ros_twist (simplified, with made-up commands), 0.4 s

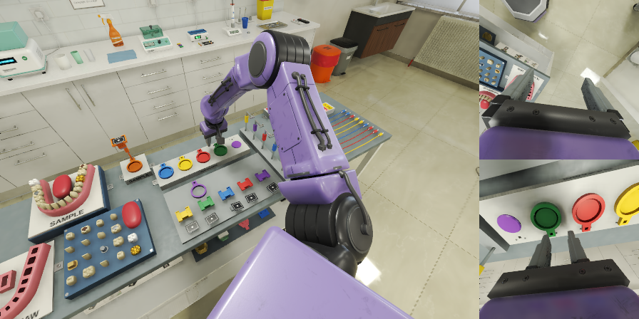R 563 -490 68, 25 -10 -96, 38 93 0, 34. L 379 447 343, 0 0 -100, 0 100 0, 94. Base. Head -53 48. Camera 97 -63 650, 40 -53 -75, -80 -61 0

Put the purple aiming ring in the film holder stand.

right_twist: {linear: {x: -0.062, y: 0.201, z: -0.028}, angular: {x: 0.00, y: 0.02, z: 0.00}}
right_gripper: {position: 0.034}
left_twist: {linear: {x: 0.000, y: 0.000, z: 0.000}, angular: {x: 0.00, y: 0.00, z: 0.00}}
left_gripper: {position: 0.094}
cmd_vel: {linear: {x: 0.000, y: 0.000}, angular: {z: 0.000}}
head: {pan: 0.00, tilt: 0.00}
